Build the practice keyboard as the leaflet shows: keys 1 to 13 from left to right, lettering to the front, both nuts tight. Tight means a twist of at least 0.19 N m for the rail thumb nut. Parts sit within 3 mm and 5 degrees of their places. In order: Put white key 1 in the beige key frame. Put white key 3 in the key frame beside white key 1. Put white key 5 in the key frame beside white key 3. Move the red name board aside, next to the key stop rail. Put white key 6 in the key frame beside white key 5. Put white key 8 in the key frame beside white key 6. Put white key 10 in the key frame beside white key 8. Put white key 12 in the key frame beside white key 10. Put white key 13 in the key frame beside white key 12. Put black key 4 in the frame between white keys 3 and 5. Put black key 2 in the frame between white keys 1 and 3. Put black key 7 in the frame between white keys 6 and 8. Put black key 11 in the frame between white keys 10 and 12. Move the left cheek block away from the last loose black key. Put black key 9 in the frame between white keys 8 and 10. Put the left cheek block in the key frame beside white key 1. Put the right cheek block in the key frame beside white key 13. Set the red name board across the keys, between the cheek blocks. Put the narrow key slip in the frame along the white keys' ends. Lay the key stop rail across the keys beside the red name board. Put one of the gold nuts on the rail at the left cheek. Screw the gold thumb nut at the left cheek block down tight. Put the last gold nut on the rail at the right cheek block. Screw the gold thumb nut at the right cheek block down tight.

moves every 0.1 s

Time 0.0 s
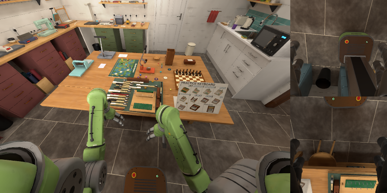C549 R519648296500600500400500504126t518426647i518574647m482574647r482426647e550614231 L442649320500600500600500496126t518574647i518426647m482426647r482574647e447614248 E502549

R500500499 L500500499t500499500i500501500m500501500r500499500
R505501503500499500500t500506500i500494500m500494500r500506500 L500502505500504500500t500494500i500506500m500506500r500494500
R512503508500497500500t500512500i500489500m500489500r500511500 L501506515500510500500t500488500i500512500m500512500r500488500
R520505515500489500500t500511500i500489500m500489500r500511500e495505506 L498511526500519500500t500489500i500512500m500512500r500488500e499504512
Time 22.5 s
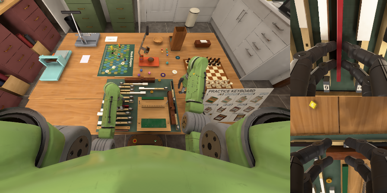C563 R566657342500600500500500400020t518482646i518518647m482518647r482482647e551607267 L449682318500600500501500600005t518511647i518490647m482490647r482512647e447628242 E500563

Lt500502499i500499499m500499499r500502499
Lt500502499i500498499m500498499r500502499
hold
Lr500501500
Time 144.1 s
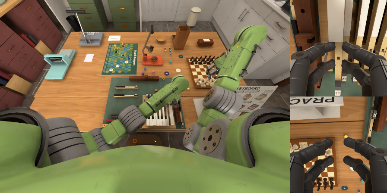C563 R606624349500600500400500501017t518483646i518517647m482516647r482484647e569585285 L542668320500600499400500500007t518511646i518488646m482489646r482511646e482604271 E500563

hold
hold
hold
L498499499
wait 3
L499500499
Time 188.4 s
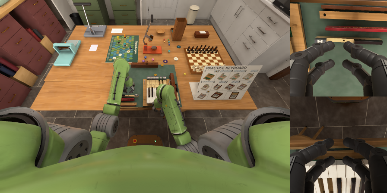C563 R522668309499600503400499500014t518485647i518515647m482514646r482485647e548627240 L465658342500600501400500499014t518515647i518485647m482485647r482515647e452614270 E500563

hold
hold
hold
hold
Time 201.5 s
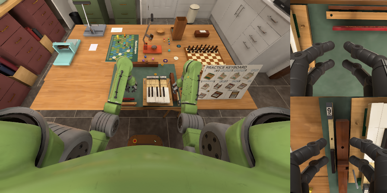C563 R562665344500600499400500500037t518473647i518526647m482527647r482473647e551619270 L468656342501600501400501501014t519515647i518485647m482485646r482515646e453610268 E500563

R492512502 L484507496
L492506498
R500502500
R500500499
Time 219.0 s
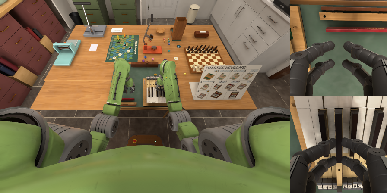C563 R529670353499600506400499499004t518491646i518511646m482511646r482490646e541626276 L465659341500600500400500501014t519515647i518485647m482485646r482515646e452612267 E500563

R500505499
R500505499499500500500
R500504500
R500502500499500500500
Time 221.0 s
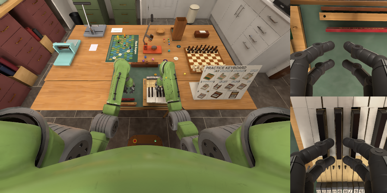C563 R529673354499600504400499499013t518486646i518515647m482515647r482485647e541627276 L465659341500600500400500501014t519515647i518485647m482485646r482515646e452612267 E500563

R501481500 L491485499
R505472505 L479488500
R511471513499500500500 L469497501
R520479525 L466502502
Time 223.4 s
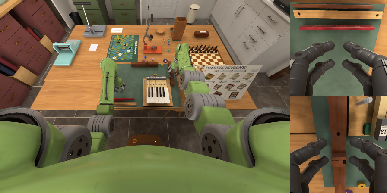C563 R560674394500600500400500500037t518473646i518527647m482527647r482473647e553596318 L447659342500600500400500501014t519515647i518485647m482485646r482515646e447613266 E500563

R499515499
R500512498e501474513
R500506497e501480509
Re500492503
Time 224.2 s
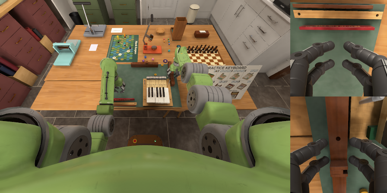C563 R560681394500600500400500500034t518475646i518525647m482525647r482475647e554588322 L447659342500600500400500501014t519515647i518485647m482485646r482515646e447613266 E500563

Rt500504500i500495500m500495500r500505500
Rt500504500i500494500m500495500r500505500
Rt500504500i500498500m500494500r500505500
Rt500504499i500492498m500492498r500507498
Rt500513495i500479492m500480492r500520492
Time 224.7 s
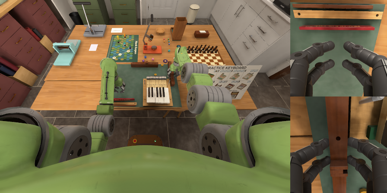C563 R560680394500600500400500500027t518479647i518522647m482521648r482479647e554588322 L447659342500600500400500501014t519515647i518485647m482485646r482515646e447613266 E500563

Rt500521491i500468484m500468484r500531485
Rt500523489i500466482m500466482r500533482
Rt500522490i500467483m500467483r500533483
hold
Rr500532484
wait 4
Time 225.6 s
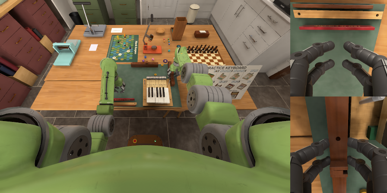C563 R560681394500600500400500500023t518480646i518520646m482520646r482480646e553589322 L447659342500600500400500501014t519515647i518485647m482485646r482515646e447613266 E500563

R499497497e500495502
Re500494503
hold
R500497497
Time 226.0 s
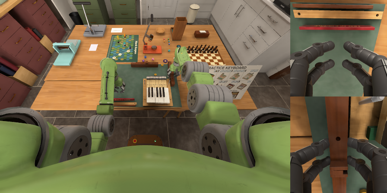C563 R560681393500600500400500500023t518480646i518520646m482520646r482480646e553587322 L447659342500600500400500501014t519515647i518485647m482485646r482515646e447613266 E500563

hold
R500496498e500508497
R500490498e499535486
R500480497e498541482
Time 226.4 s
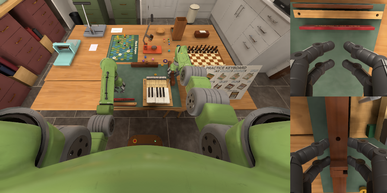C564 R560678394500600500400500500023t518480646i518520646m482520646r482480646e553592320 L447659342500600500400500501014t519515647i518485647m482485646r482515646e447613266 E500563

R499468495e498528487
R499456497
R495449496
R490447494
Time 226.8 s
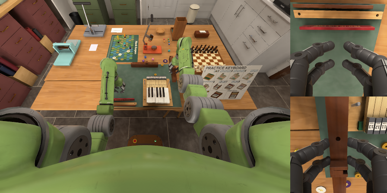C563 R559660393500600501400500500023t518480646i518520646m482520646r482480646e553600315 L447659342500600500400500501014t519515647i518485647m482485646r482515646e447613266 E500563

R486460493499490500500
R485479493499477500500
R483493492499468500500
R481497491500465500500
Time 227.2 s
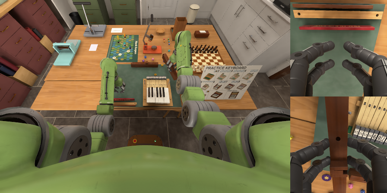C563 R553653390500600500406500466023t518480646i518520646m482520646r482480646e550601314 L447659342500600500400500501014t519515647i518485647m482485646r482515646e447613266 E500563

R479498489500465500500
R476498488500465500500
R474498488500465500500
R475498488500465500500
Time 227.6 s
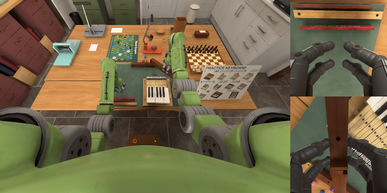C563 R543653386500600500434500425023t518480646i518520646m482520646r482480646e545603310 L447659342500600500400500501014t519515647i518485647m482485646r482515646e447613266 E500563

R475498488500465500500
R475498489500464500500
R475498489500465501500
R475498488500465501500
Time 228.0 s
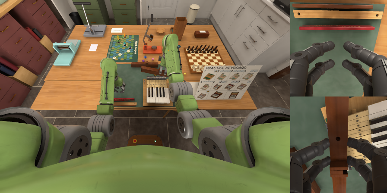C563 R532652382500600500480500402023t518480646i518520646m482520646r482480646e540605306 L447659342500600500400500501014t519515647i518485647m482485646r482515646e448613266 E500563

R475498488500465500500
R475498488500465500500
R475498488500465501500
R475498488500465501500
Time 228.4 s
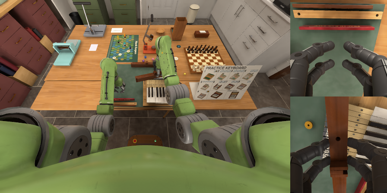C563 R522652377500600500531500405023t518480646i518520646m482520646r482480646e536605303 L447659342500600500400500501014t519515647i518485647m482485646r482515646e448613266 E500563

R476498489500465500500
R475498489500465500500
R476498489500465501500
R476498488500465501500
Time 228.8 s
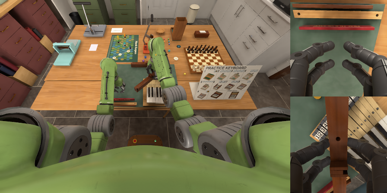C563 R513652374500600501569500428023t518480646i518520646m482520646r482480646e532604300 L447659342500600500400500501014t519515647i518485647m482485646r482515646e448613266 E500563

R475498488500465501500
R475498489499465500500
R481498491499465500500
R488498494500466501500
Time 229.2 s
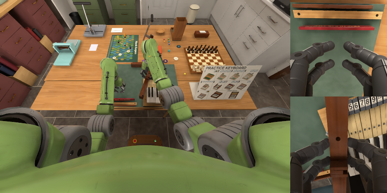C563 R502652369500600500597500477023t518480646i518520646m482520646r482480646e528603298 L447659342500600500400500501014t519515647i518485647m482485646r482515646e448613266 E500563

R490502494500474501500
R486505492500483501500
R486510492500491500500
R491513495
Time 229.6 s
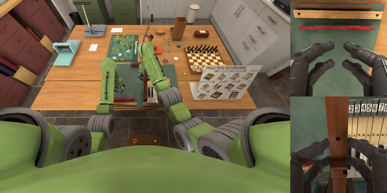C563 R497654367499600500600501499023t518480646i518520646m482520646r482480646e525603296 L447659342500600500400500501014t519515647i518485647m482485646r482515646e448613266 E500563

R496511497
hold
hold
hold
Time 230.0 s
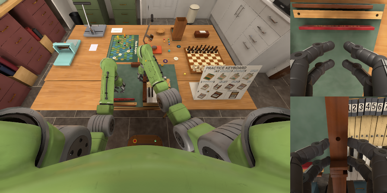C563 R496657367500600500600500500023t518480646i518520646m482520646r482480646e525605295 L447659342500600500400500501014t519515647i518485647m482485646r482515646e448613266 E500563

hold
hold
R501499499
R501500500
hold
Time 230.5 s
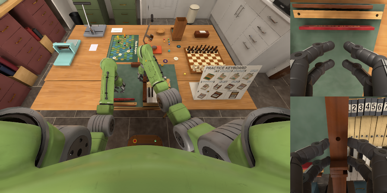C563 R496658367500600501600500500023t518480646i518520646m482520646r482480646e525605295 L447659342500600500400500501014t519515647i518485647m482485646r482515646e448613266 E500563

R501499499
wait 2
R501499499499500500500
R501500499
R501502499
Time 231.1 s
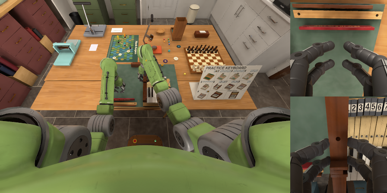C563 R496658367500600500600500499023t518480646i518520646m482520646r482480646e525605296 L447659342500600500400500501014t519515647i518485647m482485646r482515646e448613266 E500563

R500502499499500500500
R500502499
R500503499
R501504498
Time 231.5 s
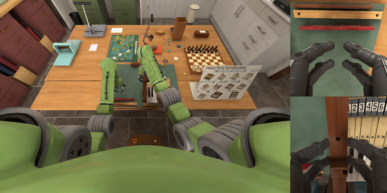C563 R496660367500600499600500499023t518480646i518520646m482520646r482480646e525605296 L447659342500600500400500501014t519515647i518485647m482485646r482515646e448613266 E500563

R501504498
R501505498
R501506498
R501505498
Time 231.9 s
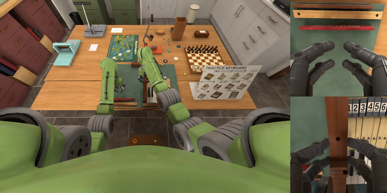C563 R496662367500600499600500500023t518480646i518520646m482520646r482480646e525606296 L447659342500600500400500501014t519515647i518485647m482485646r482515646e448613266 E500563

R500505498
R500505498
R500505498
R501505498
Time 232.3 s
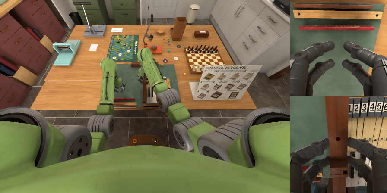C563 R496664367500600500600500499023t518480646i518520646m482520646r482480646e525607296 L447659342500600501400500501014t519515647i518485647m482485646r482515646e448613267 E500563

R501507498
R501509499
R500499500500500500500
R501499499499500500500
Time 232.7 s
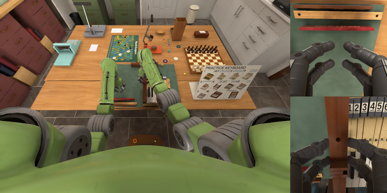C563 R496664368500600501600500499023t518480645i518520646m482520646r482480646e525608297 L447659343500600501400500501014t519515647i518485647m482485646r482515646e448613268 E500563

hold
R501498499
hold
hold
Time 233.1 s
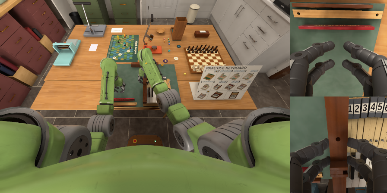C564 R496664367500600500600500499023t518480646i518520646m482520646r482480646e525607295 L447659342500600500400500501014t519515647i518485647m482485646r482515646e448613266 E500563

Ri500468485
R501499498498499500500
R501499498496499500500
R501500497
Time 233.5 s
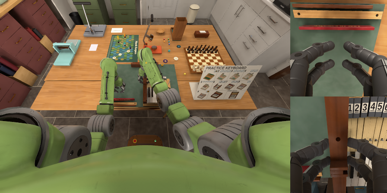C563 R496664367500600498600500500023t518480645i518520646m482520646r482480646e525606297 L447659342500600500400500501014t519515647i518485647m482485646r482515646e448613266 E500563

R501502497
R501504497
R501505497
R501506497
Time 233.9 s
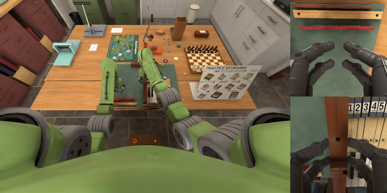C563 R496665367500600497600501500023t518480645i518520646m482520646r482480646e525607297 L447659342500600500400500501014t519515647i518485647m482485646r482515646e448613266 E500563

R501507497
R501506497
R501506496
R501506496
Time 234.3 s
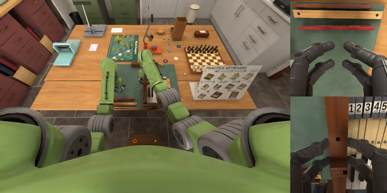C563 R496668367500600497600500500023t518480645i518520646m482520646r482480646e525608297 L448659342500600500400500501014t519515647i518485647m482485646r482515646e448613266 E500563

R501506496
R501506496
R501507496
R501507496
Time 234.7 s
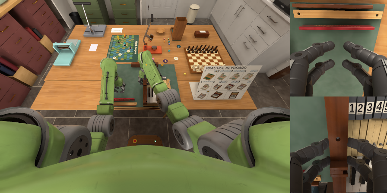C563 R496670367499600497600501500023t518480645i518520646m482520646r482480646e525609296 L447659342500600500400500501014t519515647i518485647m482485646r482515646e448613266 E500563

R501507496
R501507496
R501506496
R501506496
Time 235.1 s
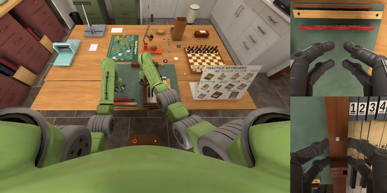C563 R496672367500600497600500500023t518480645i518520646m482520646r482480646e525609297 L447659342500600500400500501014t519515647i518485647m482485646r482515646e448613266 E500563

R501507496
R501507496
R501506496
R501505496
